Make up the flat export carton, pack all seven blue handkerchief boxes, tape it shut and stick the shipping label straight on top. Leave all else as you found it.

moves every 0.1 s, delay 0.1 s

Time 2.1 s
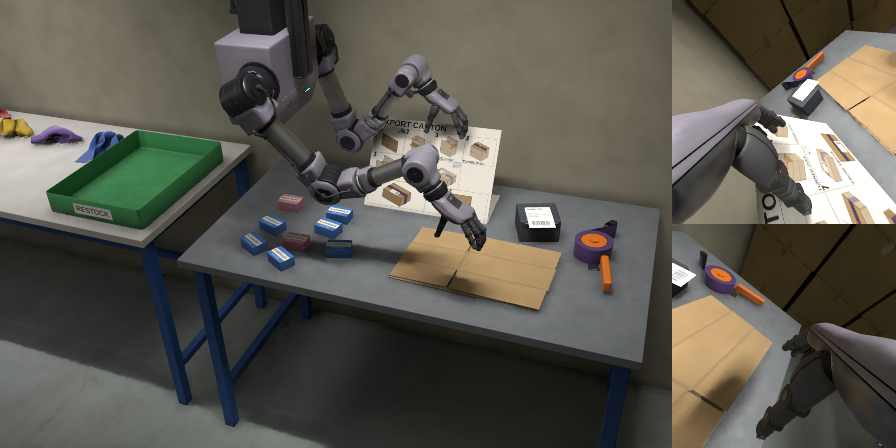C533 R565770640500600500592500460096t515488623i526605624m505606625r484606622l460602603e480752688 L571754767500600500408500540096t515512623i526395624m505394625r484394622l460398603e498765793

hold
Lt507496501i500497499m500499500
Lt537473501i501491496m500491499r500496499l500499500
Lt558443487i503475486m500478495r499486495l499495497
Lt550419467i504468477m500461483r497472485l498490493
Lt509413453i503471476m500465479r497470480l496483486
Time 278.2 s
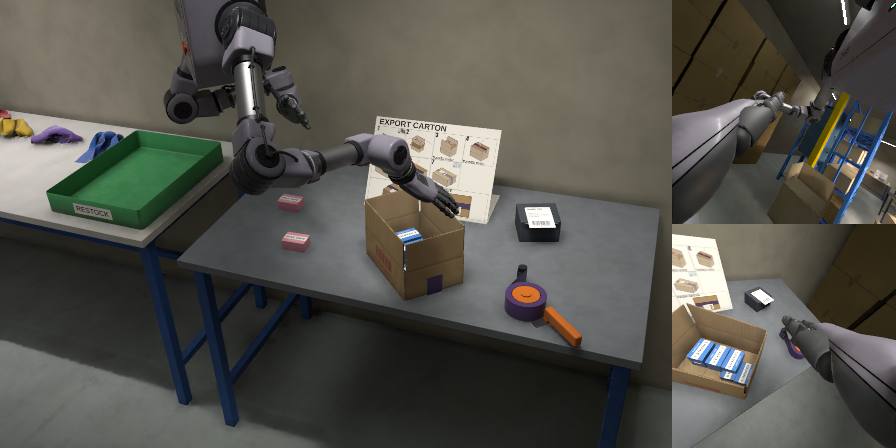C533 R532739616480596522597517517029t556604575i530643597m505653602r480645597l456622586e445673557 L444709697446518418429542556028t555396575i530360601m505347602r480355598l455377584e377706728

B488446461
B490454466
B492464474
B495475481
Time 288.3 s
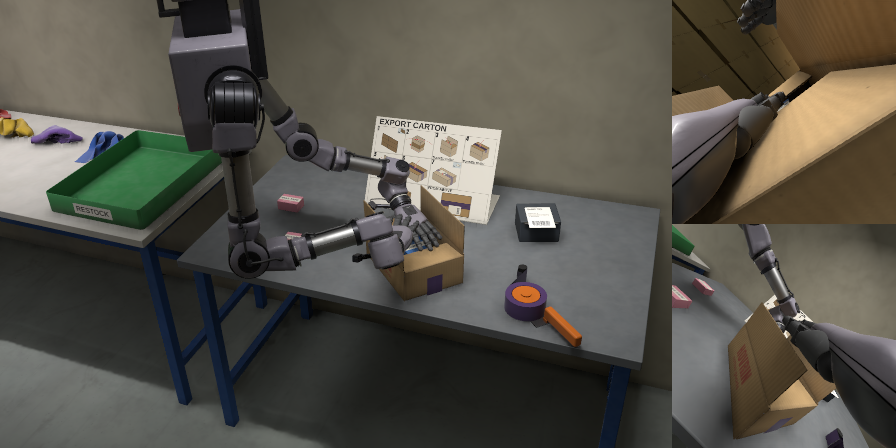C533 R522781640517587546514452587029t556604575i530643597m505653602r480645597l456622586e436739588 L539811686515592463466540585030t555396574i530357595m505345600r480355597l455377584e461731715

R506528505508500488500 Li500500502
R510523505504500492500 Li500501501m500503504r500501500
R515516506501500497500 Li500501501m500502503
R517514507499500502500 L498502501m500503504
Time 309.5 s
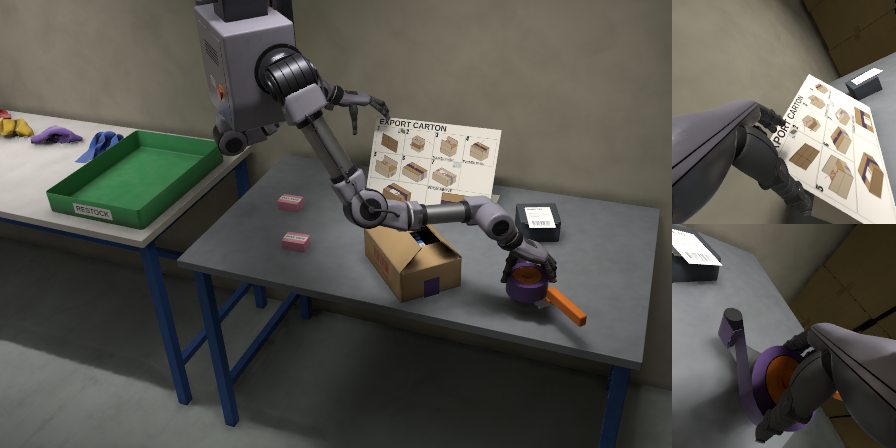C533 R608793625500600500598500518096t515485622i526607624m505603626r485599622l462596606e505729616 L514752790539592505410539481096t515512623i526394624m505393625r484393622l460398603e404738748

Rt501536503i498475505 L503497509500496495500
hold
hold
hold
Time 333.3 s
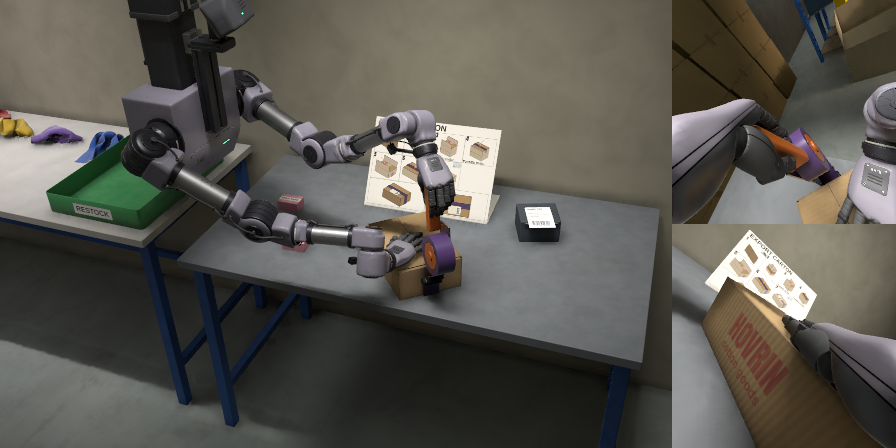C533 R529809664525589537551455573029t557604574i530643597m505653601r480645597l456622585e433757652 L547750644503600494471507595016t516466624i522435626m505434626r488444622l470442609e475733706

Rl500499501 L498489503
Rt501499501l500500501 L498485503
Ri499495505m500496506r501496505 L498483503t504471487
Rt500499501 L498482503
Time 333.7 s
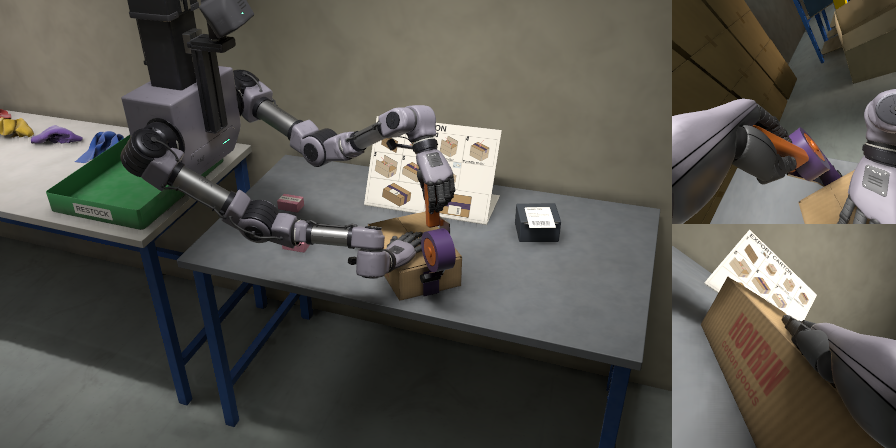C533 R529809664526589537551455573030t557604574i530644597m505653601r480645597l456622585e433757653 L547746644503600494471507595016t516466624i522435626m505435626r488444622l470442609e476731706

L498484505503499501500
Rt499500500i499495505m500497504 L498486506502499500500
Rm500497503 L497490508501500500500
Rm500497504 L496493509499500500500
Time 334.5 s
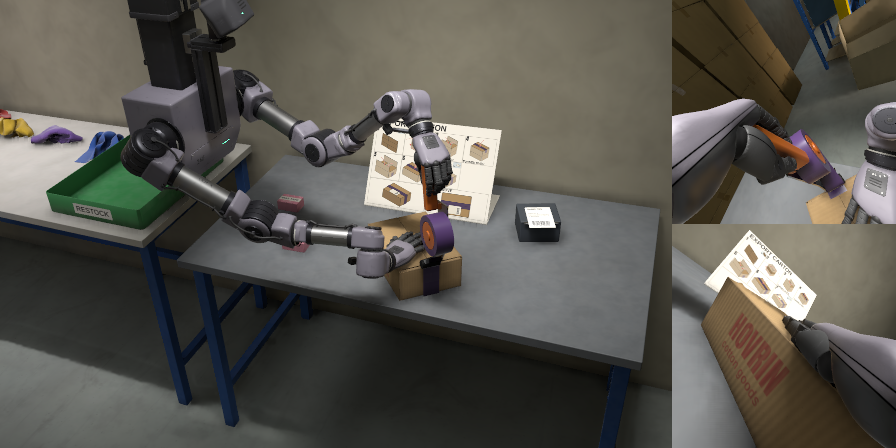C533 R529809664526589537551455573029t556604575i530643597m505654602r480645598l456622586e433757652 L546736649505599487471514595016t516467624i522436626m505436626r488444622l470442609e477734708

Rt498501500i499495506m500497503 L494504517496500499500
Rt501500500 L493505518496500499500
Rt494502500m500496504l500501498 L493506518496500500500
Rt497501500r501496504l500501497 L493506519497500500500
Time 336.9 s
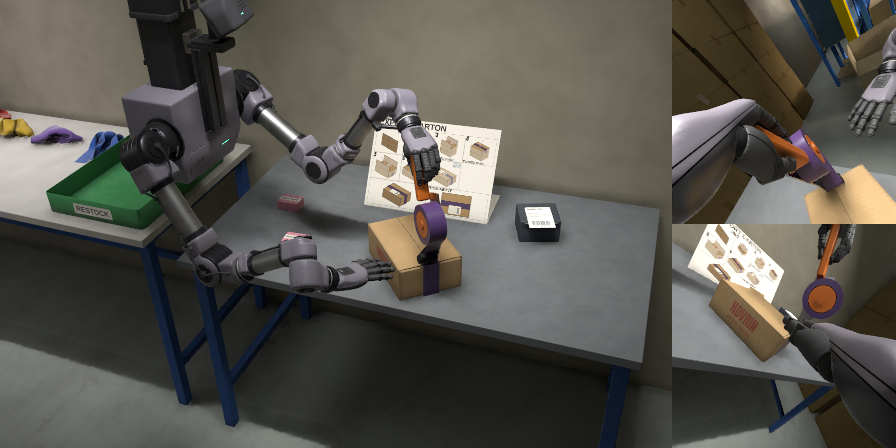C533 R498794616528594521575465556029t555604574i530643597m505653602r480645597l456623585e404777633 L541738663510595470472532591016t515467624i522436626m505436626r488444622l470442609e474752719

hold
L500505500
hold
R498501501
R498501502
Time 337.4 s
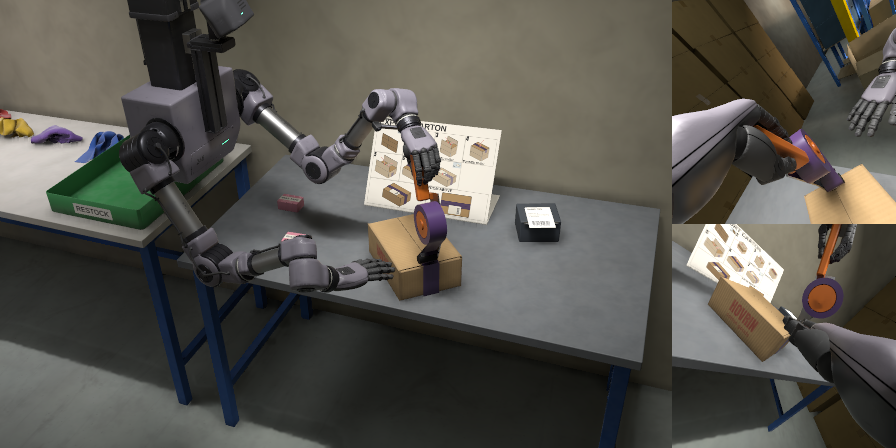C533 R498794616528594520575465556029t555604574i530643597m505653602r480645597l456623585e403778633 L541738663510595470472532590016t515467624i522436626m505436626r488444622l470442609e474752719

hold
hold
hold
B498502500
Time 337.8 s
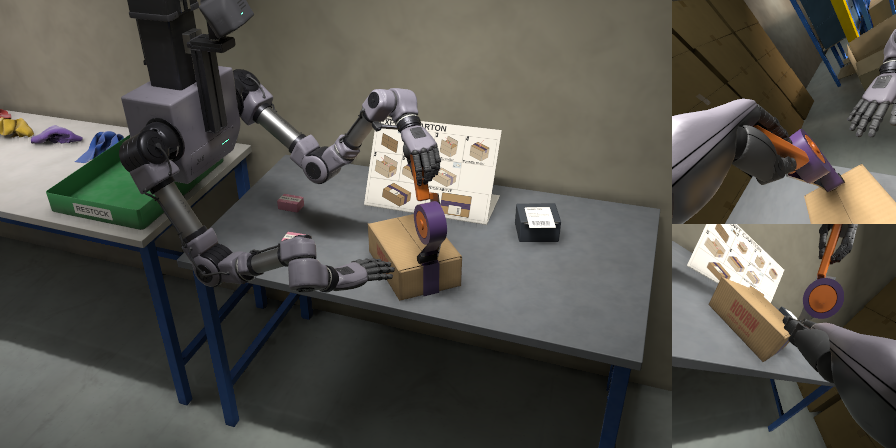C533 R498794616528594520575465556029t555604574i530643597m505653602r480645597l456623585e403778634 L541738663510595470472532590016t515467624i522436626m505436626r488444622l470442609e474752719

B491510500
Li498525489m500517492 B480522500
B469534501
B462541501
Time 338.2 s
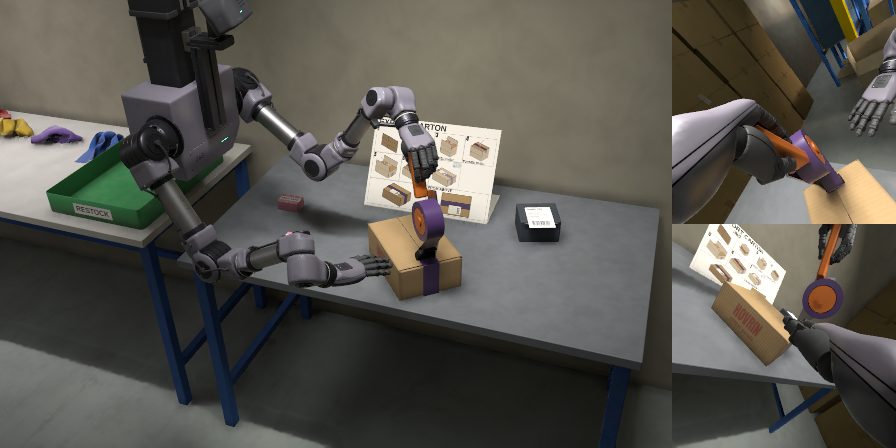C533 R496793622528594520575465556029t555604574i530643597m505653602r480645597l456623585e402778638 L539738669510595470472532590016t515467624i522436626m505436626r488444622l470442609e473752724

B461542501
B465538500
B473529500
B484517500
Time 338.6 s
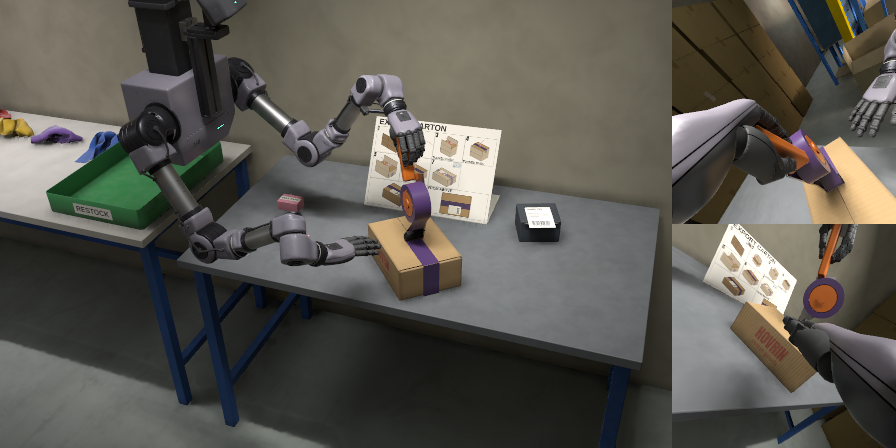C533 R489794648528594521575465556029t555604574i530643597m505653602r480645597l456623585e395778664 L533738695510595470471532590016t515467624i522436626m505436625r488444622l470442609e466752750

hold
hold
R500499497
hold
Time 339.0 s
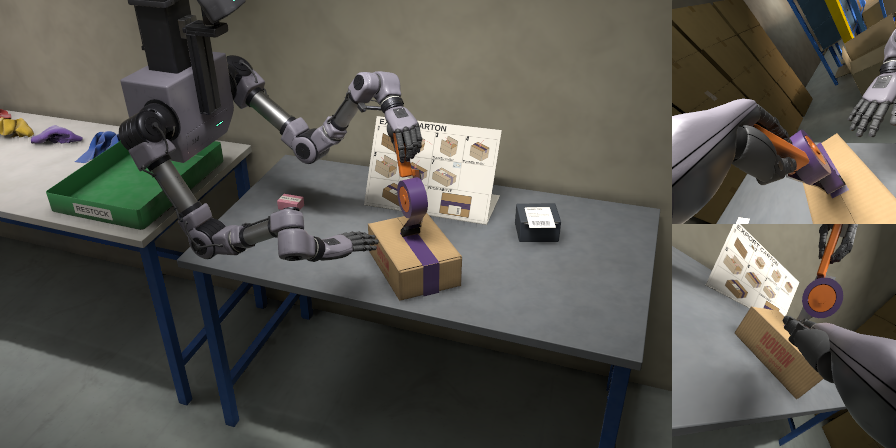C533 R489794648528594520575465556029t555604574i530643597m505653602r480645597l456623585e394778666 L532737696510595470471532590016t515468624i522437625m505437625r488444622l470442609e465752752

hold
hold
hold
R498500499 L499500498500500500500 B500500501
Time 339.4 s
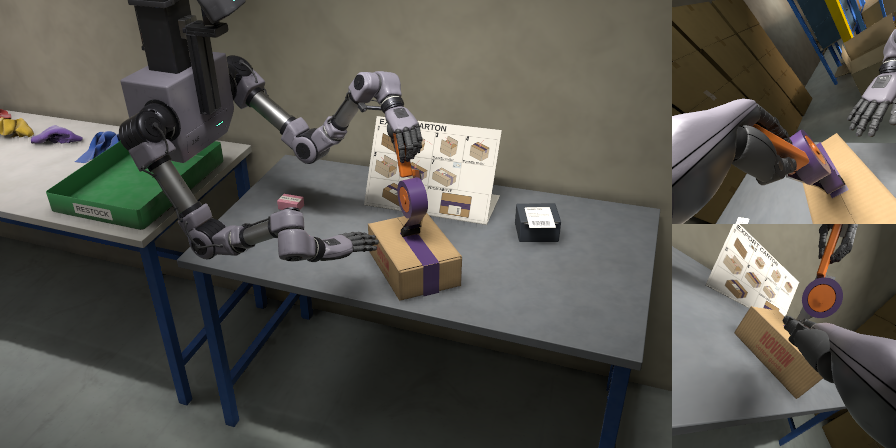C533 R489794649528594520575465556029t555604574i530643597m505653602r480645597l456623585e394778666 L532737696510595470471531591016t515468624i522437625m505437625r488444622l470442609e466752751

R495500496500501500500 L497500494500501500500 B500500505
R492500492500502500500 L495501488500502500500 B500500510
R491500490500503500500 L495501486501503501500 B500500512
R492501492 L496501488 B500500511
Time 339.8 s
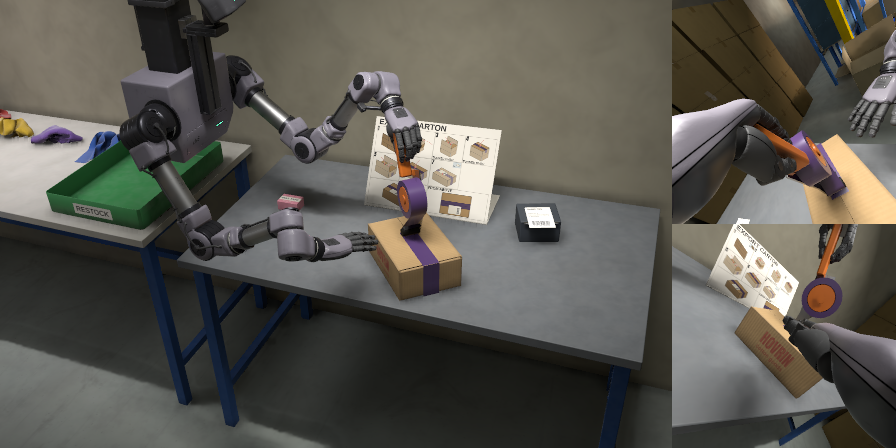C533 R489794648528594520575465556029t555604574i530643597m505653602r480645597l456623585e394778665 L532737696511595470471532590016t515468624i522437625m505437625r488444622l470442609e465752751

R495501495 B500500507
R498500498
L500501500
hold
hold
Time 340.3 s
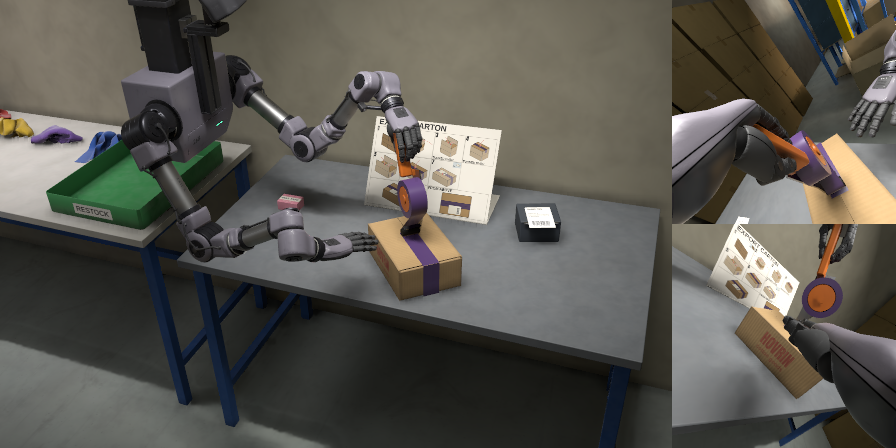C533 R489794649528594521575465557029t555604574i530643597m505653602r480645597l456623585e393779663 L532737696510595470471532590016t515468624i522437625m505437625r488444622l470442609e464751751

R503501501 L497502507499500500500
R507501502 L495504514498500500500
R512502505 L492507524498500499500
R515503506 L490509529497501499500
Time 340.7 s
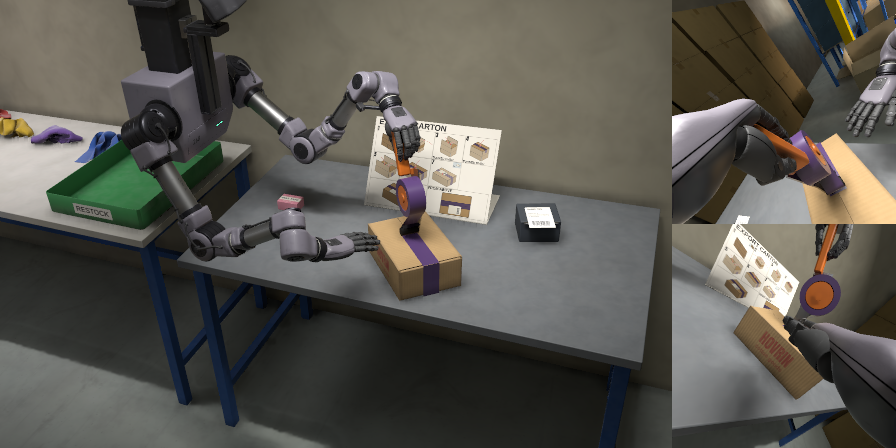C533 R490794649528594521575465557029t555604574i530643597m505653602r480645597l456623585e394778664 L531738699511594468471534590016t515468624i522437625m505437625r488444622l470442609e464753753

R518505506 L490511531497501500500
R519507506500501501500 L490511530497500500500
R521509507 L491511526498500501500
R522512507 L492510523499500501500
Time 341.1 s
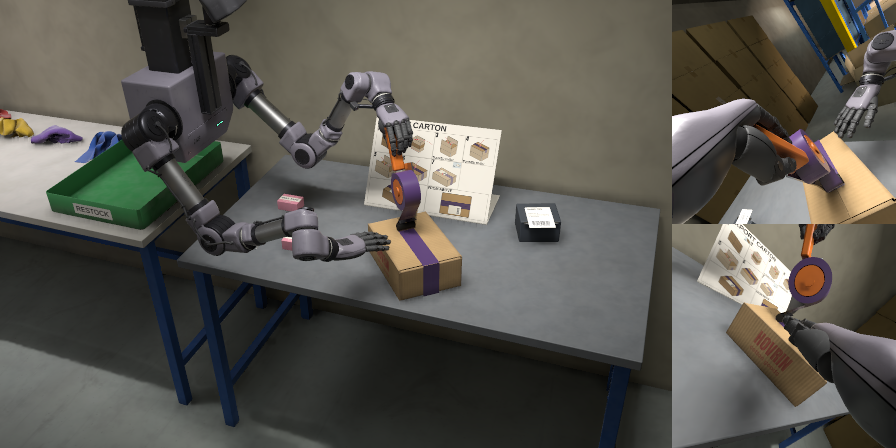C533 R499797652527594521575466556029t555604574i530643597m505653602r480645597l456623585e403775668 L527740712514591460473542586016t515467624i522436625m505436625r488444622l470442609e462765767

R523513508 L494509521500501501500
R521513507 L494509521500501501500
R515515506 L494509522500500501500
R508518504 L494509523500500501500
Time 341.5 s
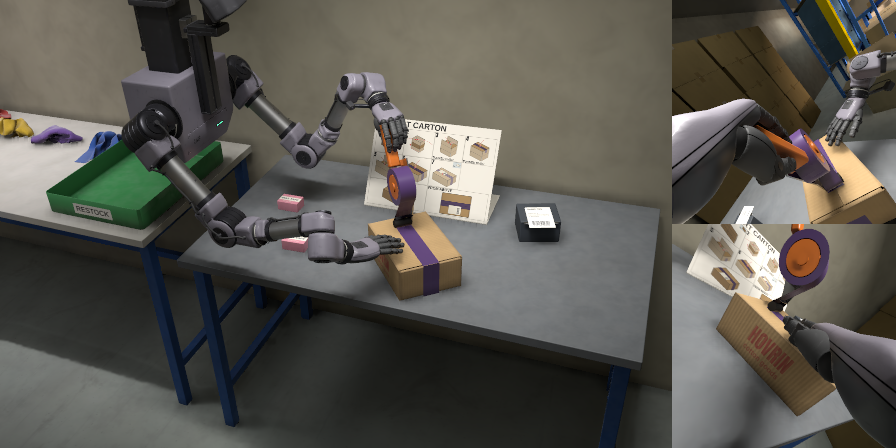C533 R508801654527594521575466556029t555604574i530643597m505653602r480645597l456623585e409771670 L524741719515588456474547585016t515467624i522436625m505436625r488444622l470442609e461769776

R502519503 L493509523500500501500
R499518503 L494509524500500501500
R498513502 L494508523499500501500
R497511502 L494507522499500501500
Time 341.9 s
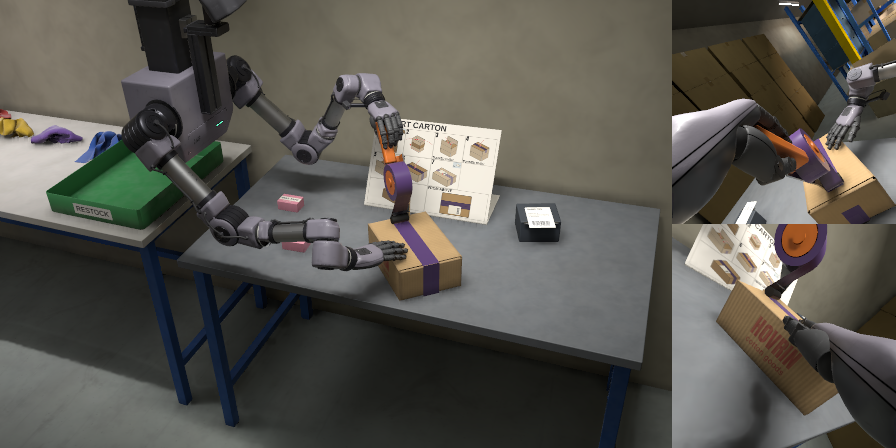C533 R509807655529593521575465556031t555604574i531645595m505656599r480647595l456623585e410771670 L522742727517586451475552582016t515467624i522436625m505436625r488444622l470442609e460773791

Ri500499502r500497503 L494507522498500501500
Rm500496505l500501499 L494506521498500500500
Ri500497504m500495506 L494506520498500500500
Ri499496505m500494507r500496504 L494506518497500500500
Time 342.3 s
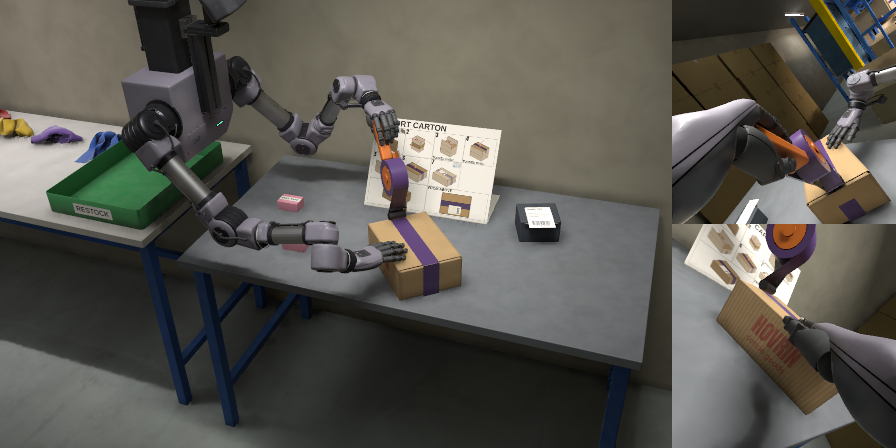C533 R509808655530593522575463555033t555604574i531646593m505657598r480647594l455624584e409771670 L519744736518582445476558578016t515467624i522436625m505436625r488444622l470442609e456774814

Ri499495506 L495506518496500500500
Rm500493508 L495505516495500499500
Rm500493508r501495506 L496504515493501498500t506466486i498520491m500512494
Ri499495506m500492509 L496508513491501498500
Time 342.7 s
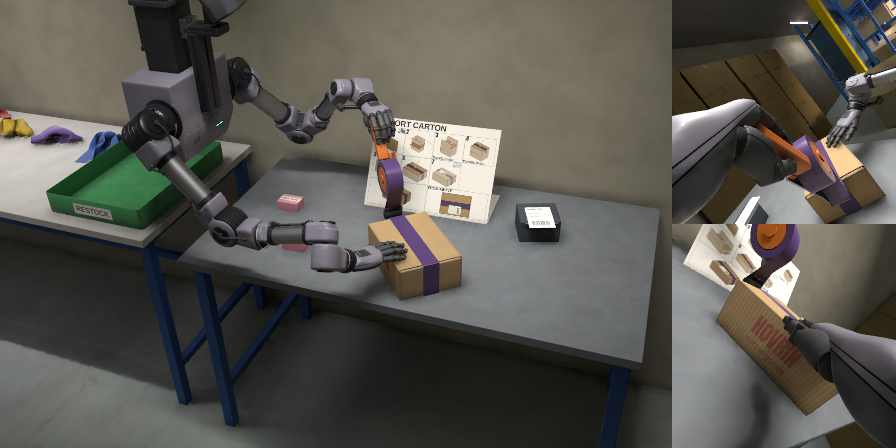C533 R509808655530593522575463555032t555604574i531645594m505656599r480646595l455624584e409771670 L518747741519579441476562575016t514470624i522440625m505439625r488444622l470442609e452771827

Ri499494506m500492509r500497504 L496511512490500497500
Ri499494507m500492509r501496505 L496514509488500497500
R497508501m500492509r501496505 L497515507486500496500
Ri499494507m500491509r501495506 L498515505485500496500
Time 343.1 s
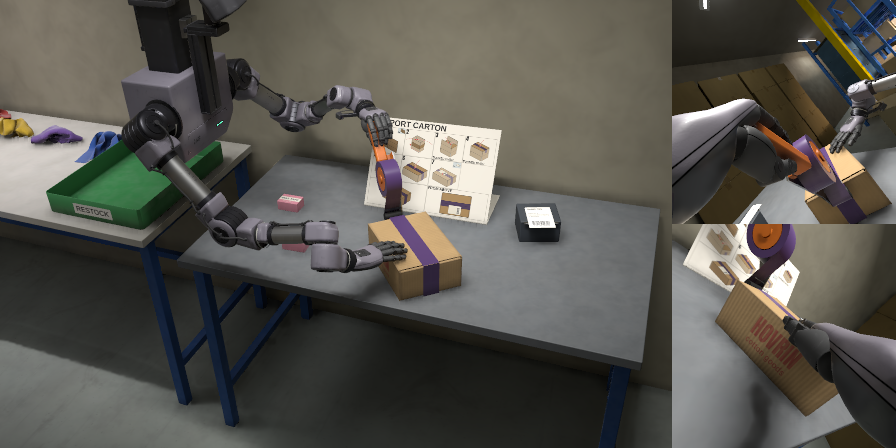C533 R509808655531593522574462555031t555604574i530644595m505655600r480646596l455624584e409771670 L516751745521569431479573566016t515470624i522439625m505439625r488444622l470442609e446767842

R497508501498499504500m500491509 L499513504486500496500
Rm500491509 L500509503489500497500
L500504502494499499500
Ri499494506m500491509
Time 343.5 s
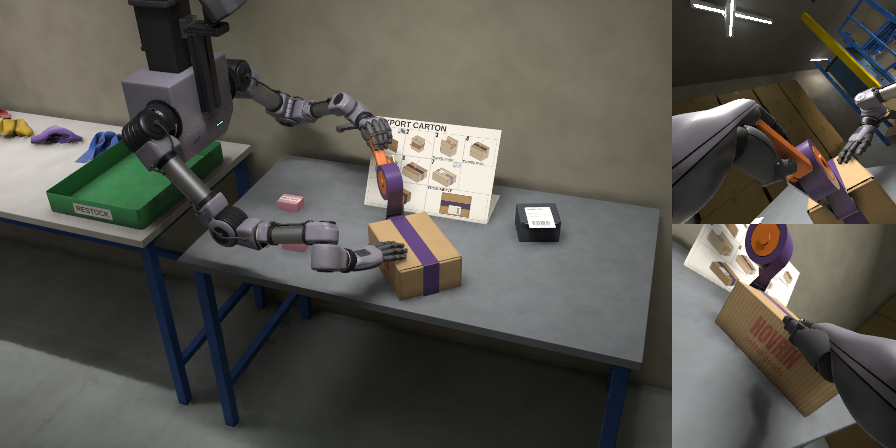C533 R510808655531592522574462555030t555604574i530644597m505654601r480645597l455624584e409771670 L516756746525556421483583553016t515470624i522439625m505438625r488444622l470442609e441764849

hold
Ri499494506m500491510
L498499500498501499500
L495500499496501497500
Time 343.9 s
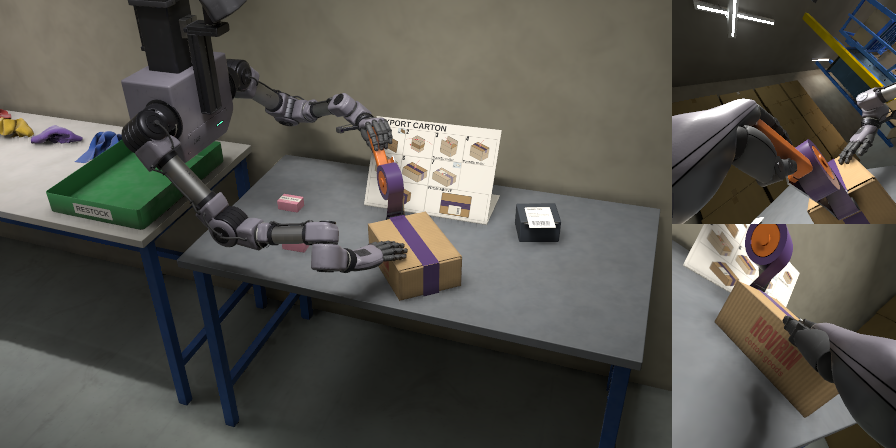C533 R510807655531592522574462555029t555604574i530643597m505654602r480644598l455624584e409771670 L516756746525555420483583553016t515470624i522439625m505438625r488444622l470442609e441764849

L493501499493500495500
L491501498491499493500
L492500497491499493500
Rm500491509 L495499496493500495500
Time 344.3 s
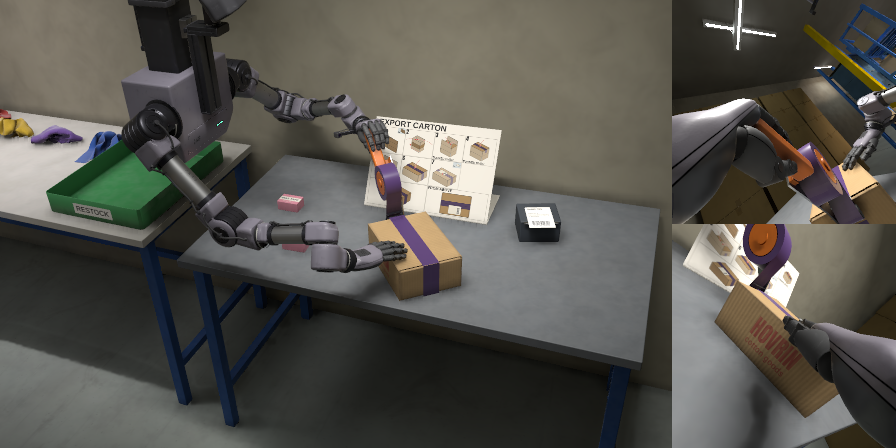C533 R510807656531592522574461555029t555604574i530643597m505654602r480644598l455624584e409771670 L514756746529548417488587547017t515472625i522441625m505440625r488444622l470442609e439762852

Lt506463485i499517492m500510495
hold
Ri499495506
L499499496
L499502496494501498500
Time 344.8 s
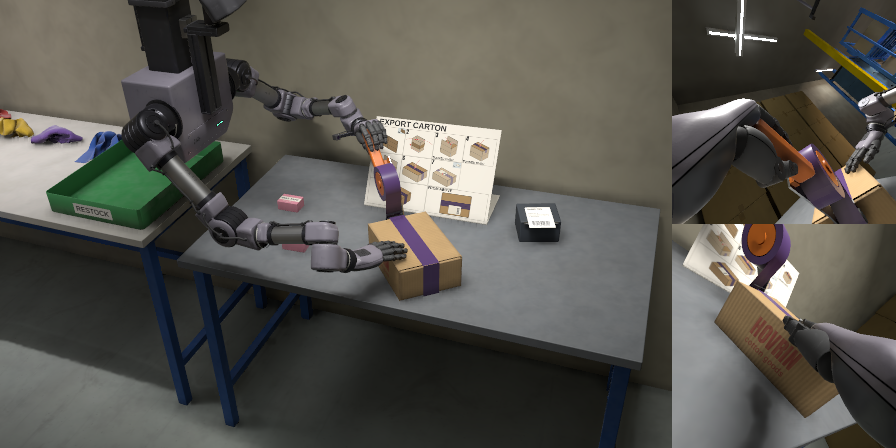C533 R510807656531592522574461555029t555604574i530643597m505654602r480644598l455624584e409771670 L513756747530546417490588546017t515473625i521442624m505440624r488444622l470442609e439761853

Rr501497503 L499505497491501497500
L499510497491501497500
L500514495
Ri499495505 L501514490496501499500
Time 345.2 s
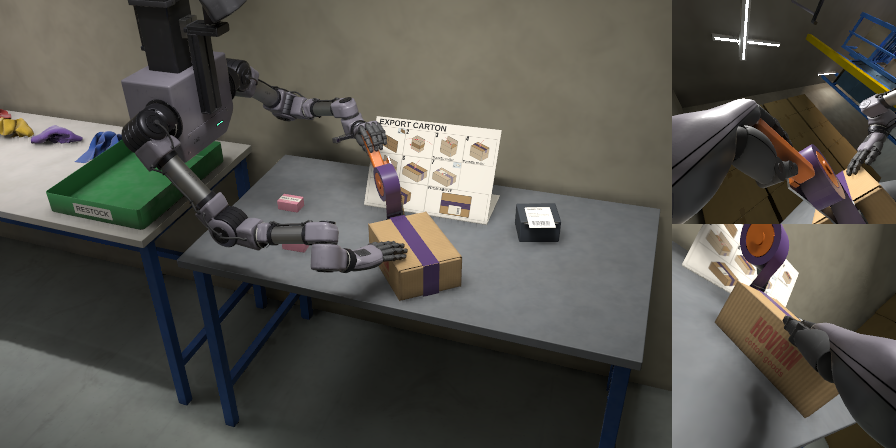C533 R510807655531592523574461555029t555604574i530643597m505653602r480644598l455624584e409771670 L513758747531542415492590542017t514473625i521442624m505441624r488444622l470442609e438761853

L501508486499501500500
L502498480503501501500t508462484i499516493m500509495
L504490475505501502500
Rm500491509 L504485473506500503500
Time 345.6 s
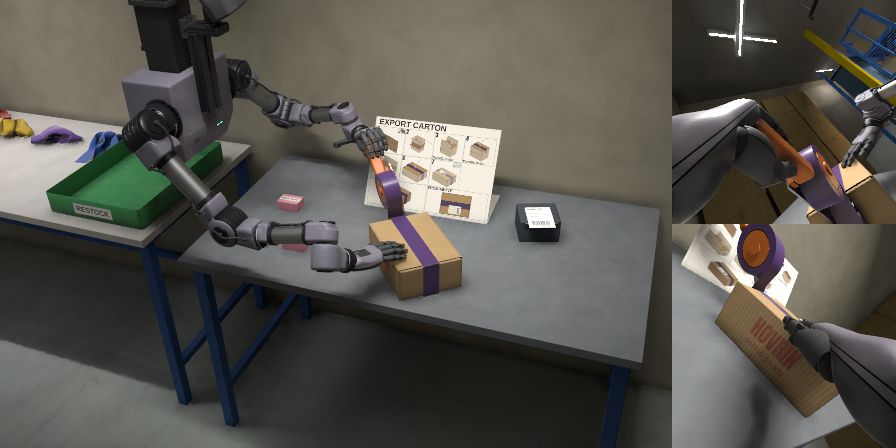C533 R510808655531592523574461554029t555604574i530643597m505653602r480644598l455624584e409771670 L514761744530549418490587548017t514473625i521442624m505441624r488444622l470442609e437771844

L504484474505500503500
L503484477504500502500
L501490484t508461484i499515494m500508496
L499495491497501499500
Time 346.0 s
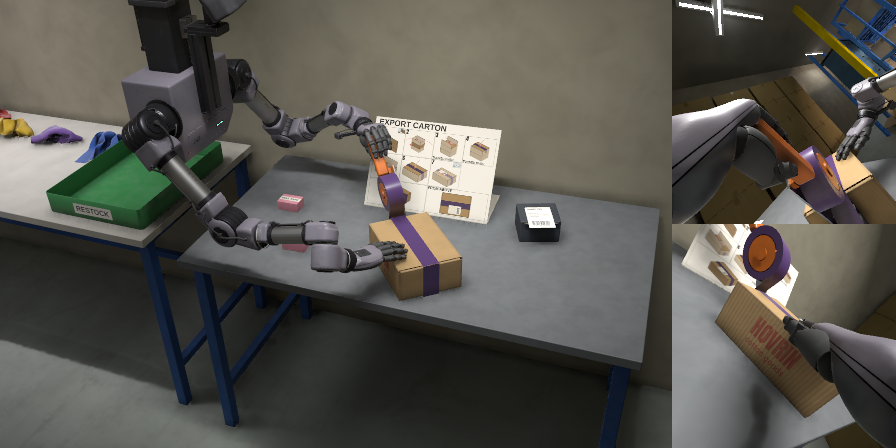C533 R510807655531592522574461555029t555604574i530643597m505654602r480644598l455624584e409771670 L516756737529562427484579560017t514474625i521443624m505441624r488444622l470442609e439779828

hold
hold
Rr500498503 L498495499501501501500
R496508502 L497491501508501503500
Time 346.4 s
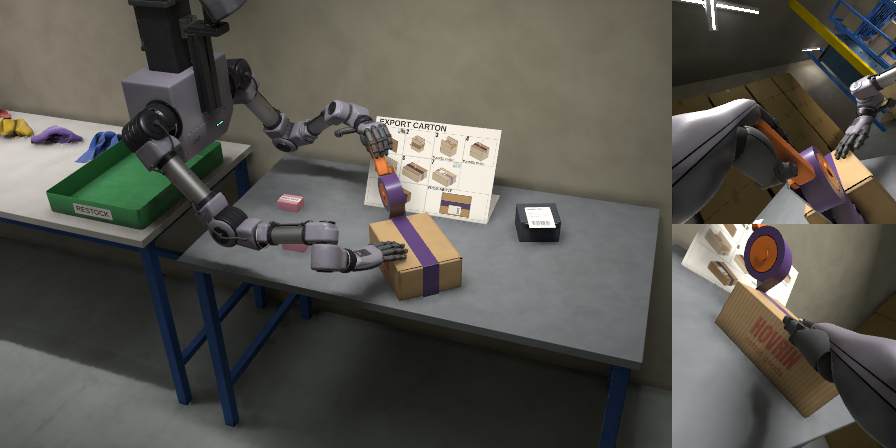C533 R510807655531592522574461555029t555604574i530643597m505653602r480644598l455624584e409771670 L516756736529562427485578561017t514475625i521443624m505441624r488444622l470442609e439779828

R495502501 L496481504513500505500t508460483
R493493500r500498502 L496473508516499505500
R489476498 L498459506512499503500
R485460494r500500499 L501451500505499501500t506462484i499518492
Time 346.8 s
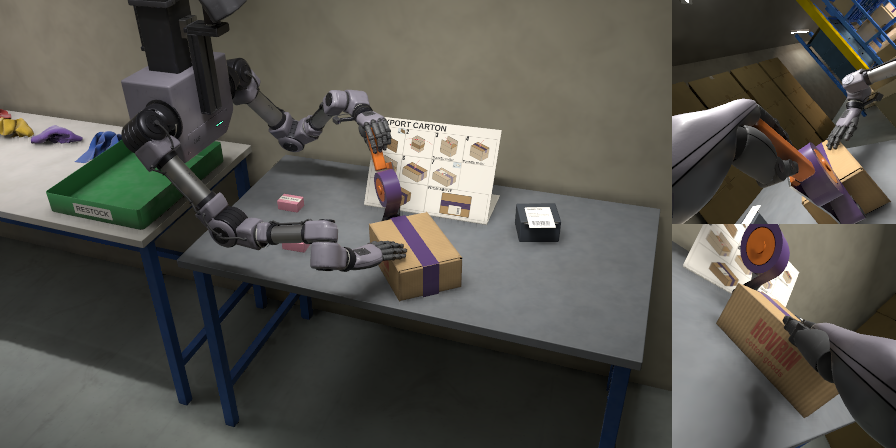C533 R509806655530593522575463555027t555604574i530641600m505651605r480643600l455624584e409771670 L515750738524577440480564574017t516472625i522441625m505440624r488444622l470442609e447776824

R478452491i500503497m500502498r500502498 L503452492
R471456489i501504495m500507493r500502498 L504463486499500500500
R470466491m500507492 L504476485
R475476493i500502498m500505495 L503485488
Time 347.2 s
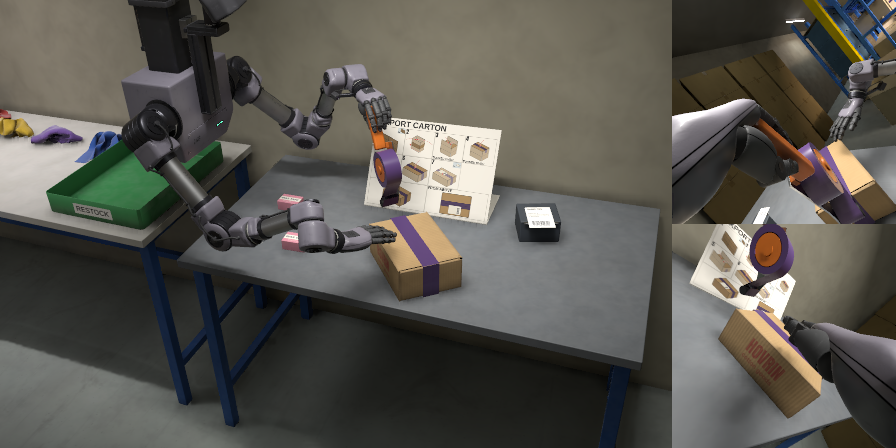C533 R500789652528594520575465556026t555604574i530641599m505649607r480645598l455624584e404774667 L516733736523580445478560577016t516472625i522440625m505440624r488444622l470442609e459771813

R486487497 L502492494
L501496498
hold
R500500500
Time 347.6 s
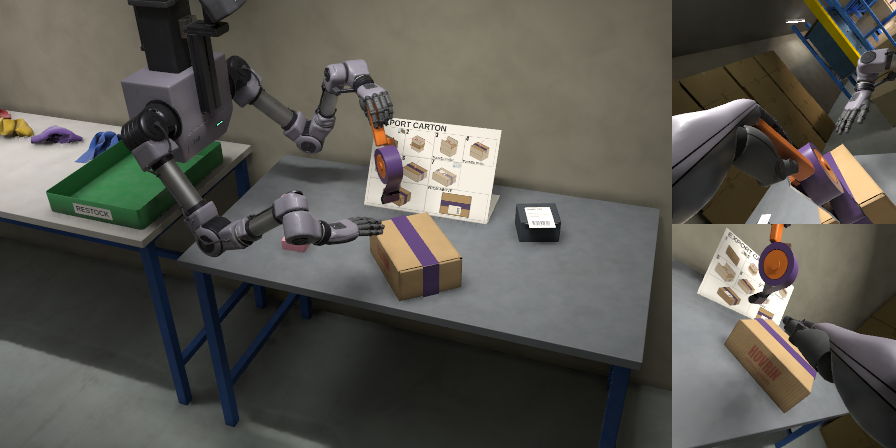C533 R493783650528594520575466556029t555604574i530643597m505654602r480645598l455624584e400775664 L516729733523580445478560577016t516472625i522440625m505440624r488444622l470442609e462770805

hold
hold
R501500499 L501499500
R501499499 L502499500
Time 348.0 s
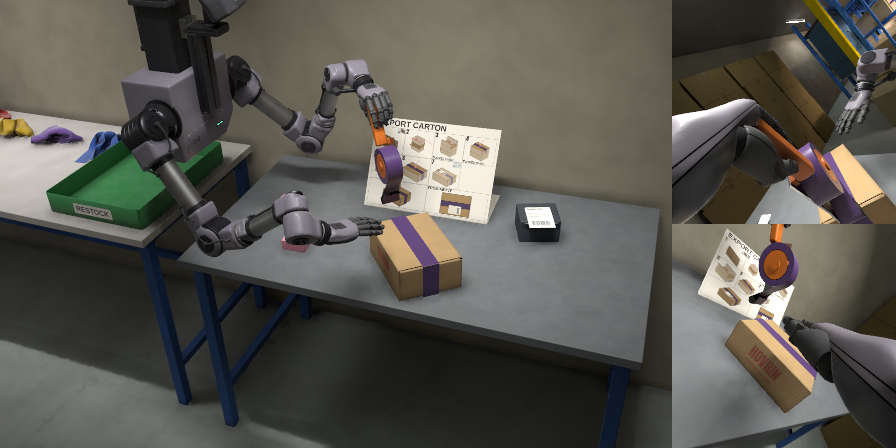C533 R493783650527594521575466556029t555604574i530643597m505654602r480645598l455624584e400775664 L516729733523580445478560577016t516472625i522440625m505440624r488444622l470442609e462770805

R501499499 Lt505463484m500509496
hold
hold
Rt501500500
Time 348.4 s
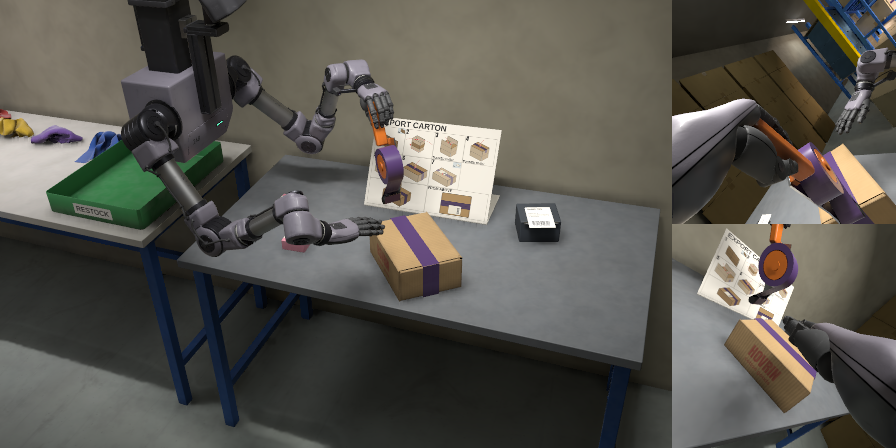C533 R493782650527594521575466556029t555604574i530643597m505654602r480645598l455624584e401775664 L517729733523580445478560577016t516471625i522440625m505440624r488444622l470442609e462770805

Rt514491504i500499501m500499500
Rt529459521i499495504m500498501r500499501
Rt516420538i499492506m500488504r500496502
Rt475392537m500484503r501491503l500501499
Rt438400515i499494503m500485501r501491502l500502498
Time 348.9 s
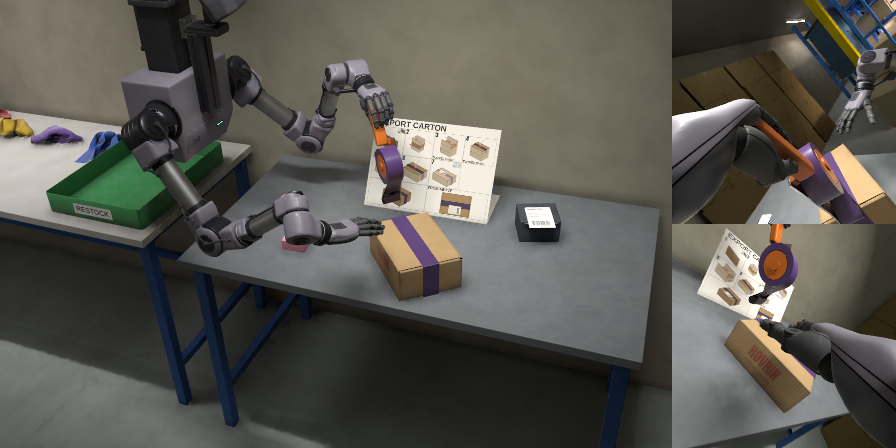C533 R493782650527594521575466556062t582566595i530638601m505649605r480643599l455624584e401775664 L517729733523580445478560577016t516471625i522440625m505440624r488444622l470442609e462770805

Rt442435495
Rt470469488i500498501m500497499r500498500
Rt487489492r500499500
hold
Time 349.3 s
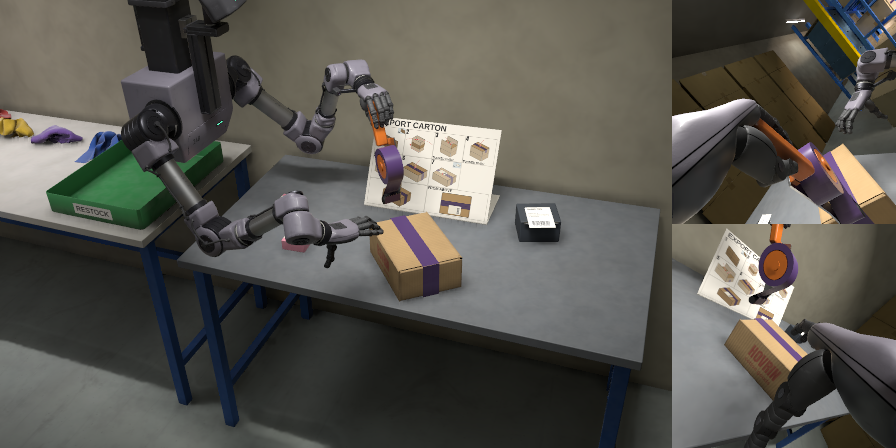C533 R493782650527594521575466556096t521466610i529632604m505634606r481634602l455624583e401775664 L517729733523580445478560577016t516471625i522440625m505440624r488444622l470442609e462770805

R501500500500500499500t496503502i500498502m500498502r500498502l501498503
R502498500497498497500t498505503i499495505m500495505r501495505l501495506 L504499498
R503496501494495494500i499495505 L508499496499501500500
R506492503490491489500i499494505m500495505r501495505 L513499491498501501500t504463484
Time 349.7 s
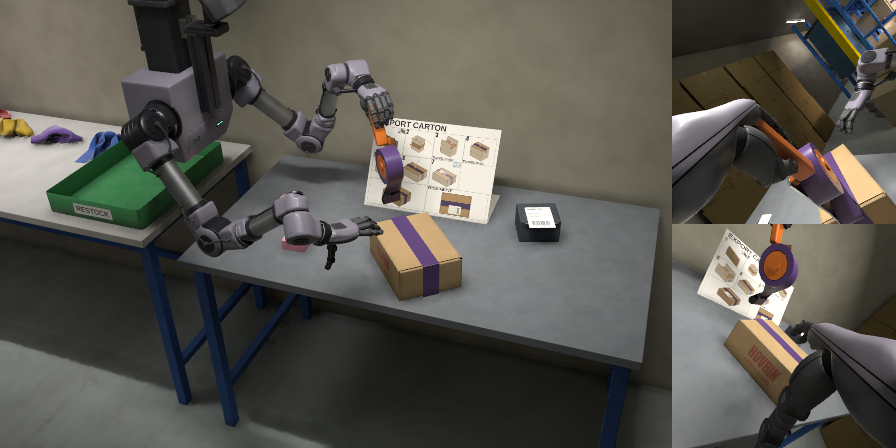C533 R494782650529594520574465558096t515466609i529630607m505631608r481631604l456622586e401775664 L517729733523580445478560577016t516472625i522440625m505440624r488444622l470442609e462770805

R508490504486488485500t500503502i500498501m500499500r500496503l500499501 L517498486497502501500
R509487504483487482500t500507505i500496502m500497501 L519498482496503500500
R509486504481486480500t500499500i500499501m500498501 L519497479496503500500
R509485504481486480500 L517497477497503500500
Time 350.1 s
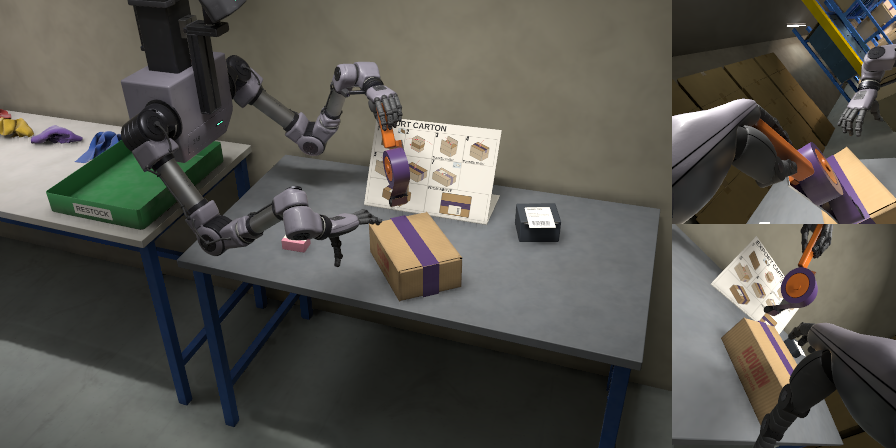C533 R498777651548588507554465577096t515472614i528624611m505626611r482625609l456619589e401775666 L525729726520578441480562576017t514471624i522440625m505439625r488444622l470442609e466768795

R509485504480486479500 L515497476497504500500
R509483504480487479500 L513497475497504500500
R508483506481488479500 L512497473496504500500
R508482506481489480500 L509497471497505500500
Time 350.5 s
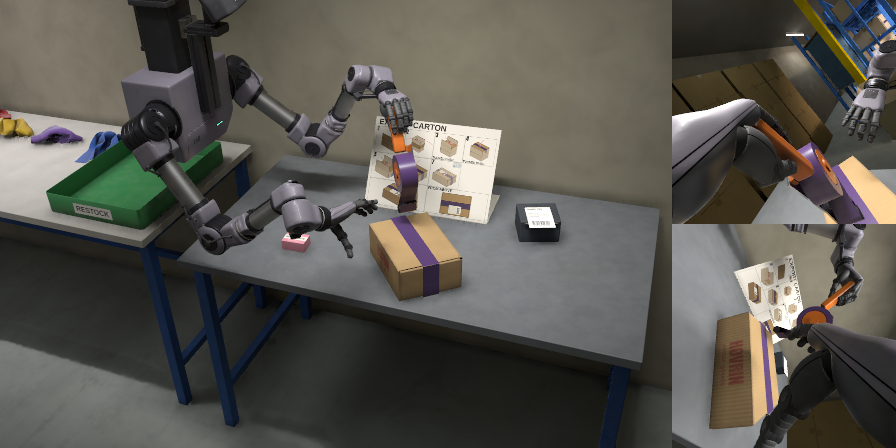C533 R502771652569572497531475592096t515468611i528624612m505625612r482625609l456619589e402775667 L530728717516577438483564575017t514471624i522441625m505439625r488444622l470442609e468764786

R507481505480489480500 L507497470497506500500
R507479505479489479500 L505496469497506499500
R506479506479490479500 L504495468497506499500t507463484i499517493
R506479507479491479500 L501495466497506499500
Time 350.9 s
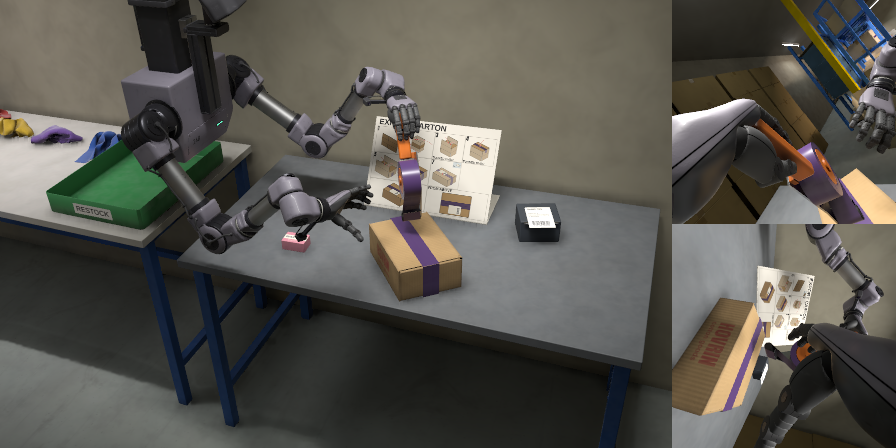C533 R505762655588547493511495599096t515468611i528624612m505625612r482625609l456619589e402776669 L533727705511575435489566574017t514471624i522441625m505439625r488444622l470442609e470759775

R505478507480491479500 L499495466498506499500
R504478507480491479500 L496495467498506499500
R503479506482493481500 L495495469498506499500
R502484505485495485500 L495496475498505499500
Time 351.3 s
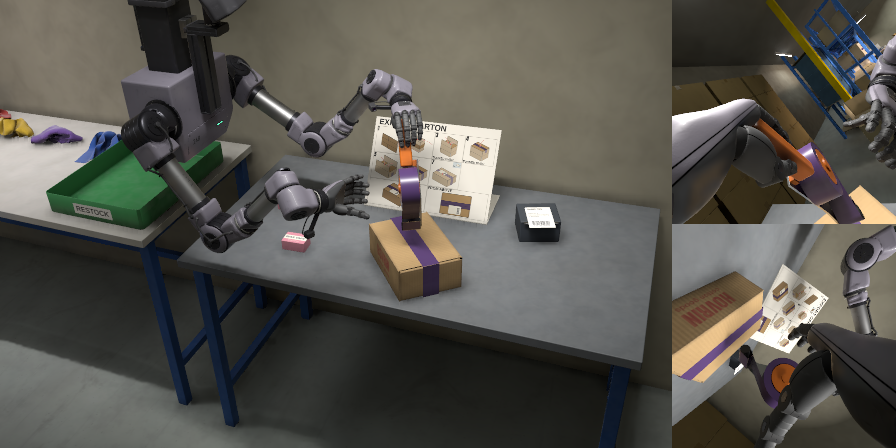C533 R507752658599516496500523597096t515468611i528624612m505625612r482625609l456619589e402777671 L533726691505574433497567574017t514471624i522440625m505439625r488444622l470442609e470753764

R501490504490497490500 L497497484498504499500
R501495502495498495500 L498498492
hold
hold
